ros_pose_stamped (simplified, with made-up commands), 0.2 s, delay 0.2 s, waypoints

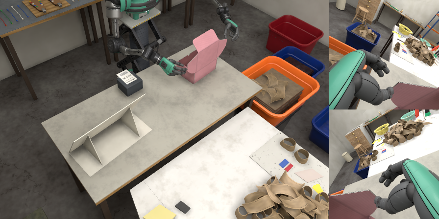R 616 -209 197, 40 81 -43, 90 -44 1, 30, tips 15 24 125, 23 69 125, 6 69 125, -10 40 66, -21 39 60. L 627 211 198, 36 -83 -43, -92 -40 1, 30, tips 15 -24 124, 24 -69 125, 6 -69 126, -10 -41 66, -21 -40 59. Base. Camera 1463 -1200 1341, -46 46 -76, 70 71 1
right_pose: {position: {x: 0.6164, y: -0.2093, z: 0.1966}, orientation: {x: -0.717, y: -0.450, z: -0.453, w: 0.279}}
right_gripper: {position: 0.0298}
right_thumb: {thumb_x: 0.0151, thumb_y: 0.0245, thumb_z: 0.1245}
right_index: {index_x: 0.0234, index_y: 0.0695, index_z: 0.1255}
right_middle: {middle_x: 0.0064, middle_y: 0.0691, middle_z: 0.1251}
right_ring: {ring_x: -0.0103, ring_y: 0.0399, ring_z: 0.0658}
right_little: {little_x: -0.0212, little_y: 0.0392, little_z: 0.0597}
left_pose: {position: {x: 0.6269, y: 0.2113, z: 0.1979}, orientation: {x: 0.708, y: -0.461, z: 0.446, w: 0.296}}
left_gripper: {position: 0.0298}
left_thumb: {thumb_x: 0.0151, thumb_y: -0.0244, thumb_z: 0.1241}
left_index: {index_x: 0.0236, index_y: -0.0690, index_z: 0.1253}
left_middle: {middle_x: 0.0060, middle_y: -0.0695, middle_z: 0.1255}
left_ring: {ring_x: -0.0102, ring_y: -0.0407, ring_z: 0.0656}
left_little: {little_x: -0.0212, little_y: -0.0395, little_z: 0.0592}
base: {forward: 0.0000, left: 0.0000, turn_left: 0.000}

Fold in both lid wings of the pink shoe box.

right_pose: {position: {x: 0.6175, y: -0.1562, z: 0.1959}, orientation: {x: -0.716, y: -0.452, z: -0.453, w: 0.278}}
right_gripper: {position: 0.0274}
right_thumb: {thumb_x: 0.0151, thumb_y: 0.0249, thumb_z: 0.1245}
right_index: {index_x: 0.0234, index_y: 0.0683, index_z: 0.1255}
right_middle: {middle_x: 0.0064, middle_y: 0.0679, middle_z: 0.1251}
right_ring: {ring_x: -0.0104, ring_y: 0.0399, ring_z: 0.0651}
right_little: {little_x: -0.0215, little_y: 0.0393, little_z: 0.0599}
left_pose: {position: {x: 0.6277, y: 0.1559, z: 0.1985}, orientation: {x: 0.708, y: -0.462, z: 0.446, w: 0.293}}
left_gripper: {position: 0.0274}
left_thumb: {thumb_x: 0.0151, thumb_y: -0.0257, thumb_z: 0.1246}
left_index: {index_x: 0.0236, index_y: -0.0689, index_z: 0.1252}
left_middle: {middle_x: 0.0060, middle_y: -0.0679, middle_z: 0.1250}
left_ring: {ring_x: -0.0102, ring_y: -0.0408, ring_z: 0.0649}
left_little: {little_x: -0.0215, little_y: -0.0396, little_z: 0.0586}
base: {forward: -0.0002, left: -0.0004, turn_left: 0.000}
